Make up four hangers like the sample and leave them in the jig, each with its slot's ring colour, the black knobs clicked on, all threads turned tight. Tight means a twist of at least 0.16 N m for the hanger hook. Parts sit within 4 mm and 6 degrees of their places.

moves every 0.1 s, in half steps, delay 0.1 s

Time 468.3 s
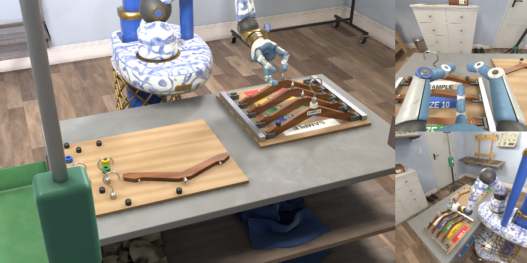C530 R555681649530525408413546484042t500479646i518511646m461522646e515589726

R478500397528500507500
R465502400529500509500
R455504406531498510500
R443508414533498511500
R431510422535500509500
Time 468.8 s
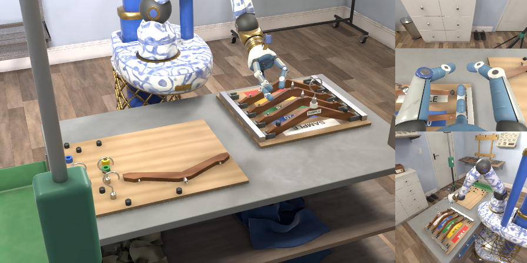C530 R547683619526552419409541497042t500479646i518511646m461522646e506582706

R422512430535500509500
R416514438533500511500
R410516446533500511500
R408516450535500509500
R408516453535500509500
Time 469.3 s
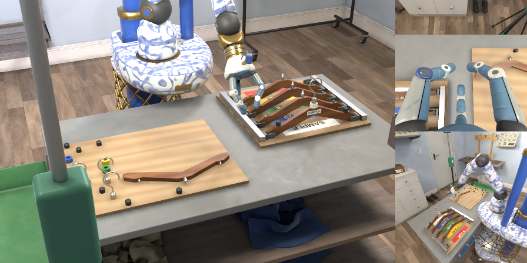C530 R525688600519578440405530508042t500479646i518511646m461522646e492578689

R407518454535500512500
R408520453535500512500
R408520453533500511500
R408520453533500511500e476542428
R409520454533500511500e477550425
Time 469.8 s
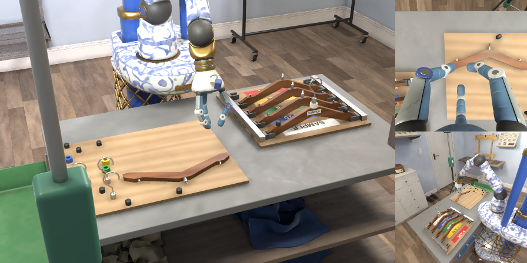C530 R501693589511593466403517516042t500479646i518511646m461522646e485584672

R418520458529500509500
R429520464526500509500
R456524477522502507500
R479528489515500505500
R495518497508500503500
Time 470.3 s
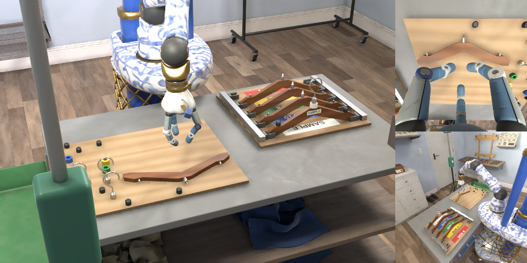C530 R478700578502600496402502519042t500479646i518511646m461522646e480599653

R498506501
R500500500
R500500500
hold
hold
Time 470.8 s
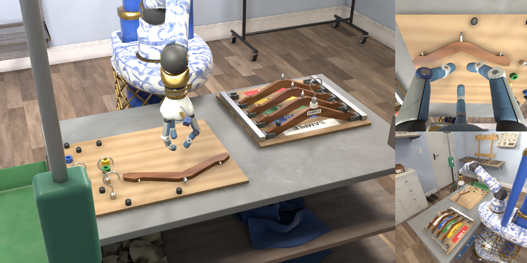C530 R477702578500600500402500519042t500479646i518511646m461522646e480602651

R505520485
R511544467
R513560454
R514564456
R510558469
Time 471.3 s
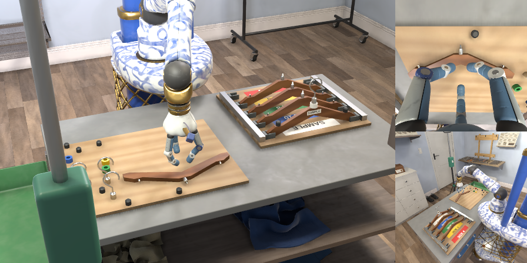C530 R479712571500600500402500519042t500479646i518511646m461522646e480611645

R505548482
R502538493
R500530497
R500516500
hold
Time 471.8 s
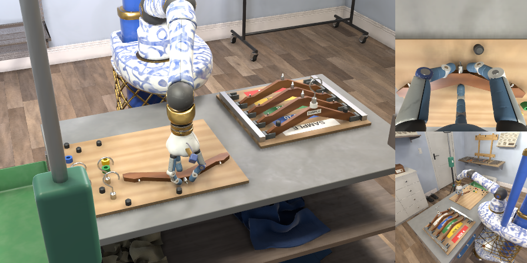C530 R480724567500600500402500519042t500479646i518511646m461522646e480623640

Ri500500501m500500501
hold
Rt500502500i498499500m502499500
Rt500504500i496497500m505498500
Ri495497500
Rt500504500m504498500
Rt500504500i495497500m504497500
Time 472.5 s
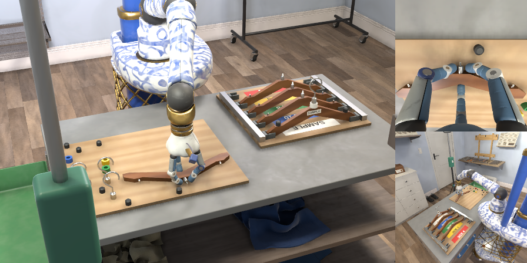C530 R480724567500600499402500519035t500482646i515509647m464521647e480623640

Rt500504500i495497500m504497500
Rt500504500i495497500m504497500
Rt500499500i499499499m501500500
Rt500504498i493496496m507497498
Rt500509495i487493492m513493496
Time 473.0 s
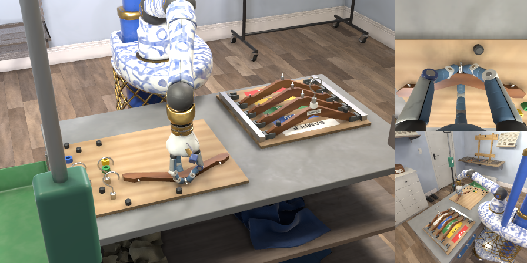C530 R480724567500600499402500519027t500485647i511506647m468518647e480623640

Rt500513493i484491490m517490494
hold
Rm515492495
R500496500
R501472504t500510495i485491490
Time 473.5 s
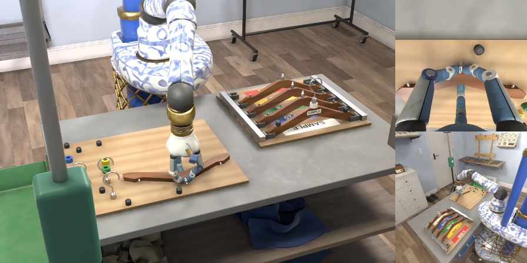C530 R480724567500600499402500519023t500488645i510506646m470517646e480623640

R506450510499500498500
R518452527492502497500
R530466546485504495500
R542474569481506493500
R551480586476508491500
